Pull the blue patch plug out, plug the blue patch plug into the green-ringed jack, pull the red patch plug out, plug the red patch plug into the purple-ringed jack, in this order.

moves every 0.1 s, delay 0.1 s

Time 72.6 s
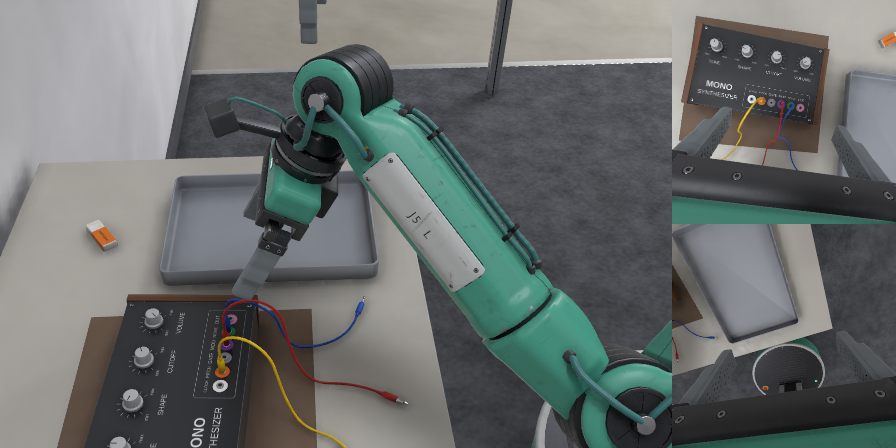C540 R490610489500600500508500600110e562569548 L474633400454589500500500600110e560639355

hold
hold
hold
hold
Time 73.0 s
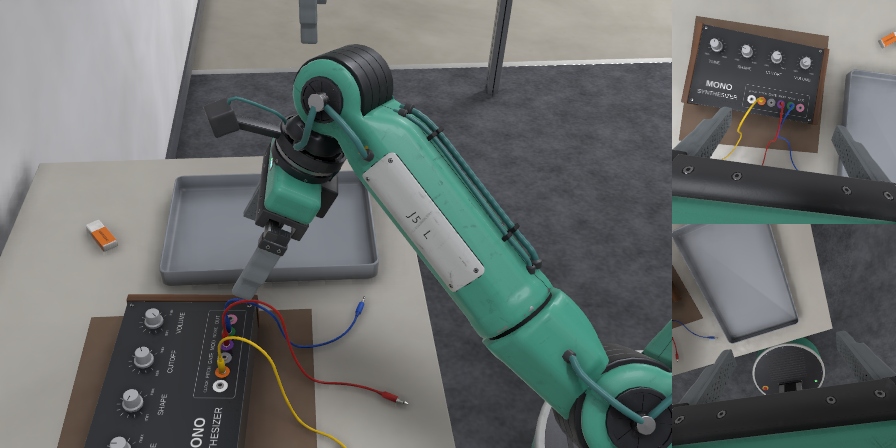C540 R490610489500600500508500600110e562569548 L474633400454589500500500600110e560639355

done
